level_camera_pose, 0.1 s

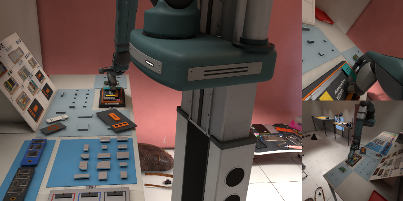R -165 511 1378, -7 99 14, -31 -15 94, 14, tips 18 26 107, 17 67 108, 6 43 74. Base. Camera 527, 1 38 93, 100 -3 0
R459628594493599514469485594014t500500500i500500500m500500500 B500500500

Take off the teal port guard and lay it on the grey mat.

R459628595494599512469487594014t499501500
